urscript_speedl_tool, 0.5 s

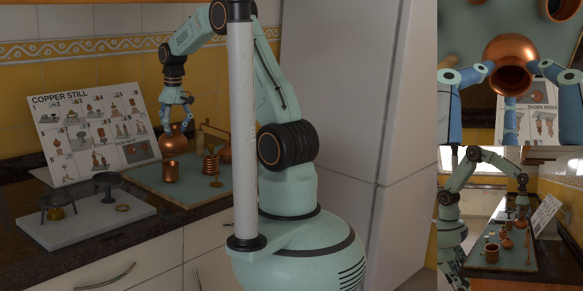R -140 479 1629, 0 100 1, -97 0 -25, 47, tips 0 -31 146, 28 17 147, -27 16 146. Base. Camera 630, 1 31 95, 100 -3 0

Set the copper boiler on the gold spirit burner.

speedl(in_tool([0.141, 0.157, -0.076, 0.00, 0.00, 0.00]), a=5)
rq_move(197)
set_thumb([0.000, 0.000, 0.000])
set_index([0.000, 0.000, 0.000])
set_middle([0.000, 0.000, 0.000])
set_base([0.000, 0.000, 0.000])
